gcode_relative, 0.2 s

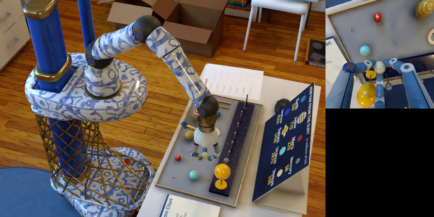R 566 -194 103, 0 1 -100, 70 71 1, 22, tips 0 -19 146, 16 9 146, -18 10 146. Camera 782 -1259 1378, -24 68 -69, 95 31 -3

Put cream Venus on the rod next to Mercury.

G91 G1 X34.2 Y23.1 Z15.5 A-0.4 B-0.2 C1.3 S7.6
